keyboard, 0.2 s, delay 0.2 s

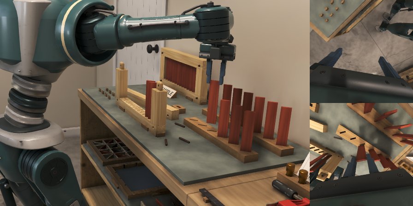R 212 270 1251, 0 100 0, 94 0 -35, 31. L -409 213 1636, 0 100 0, -44 0 -90, 110. Base. Camera 484, 1 27 96, 100 -4 0

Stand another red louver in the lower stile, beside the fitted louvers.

R> a39 r8 w26 x31
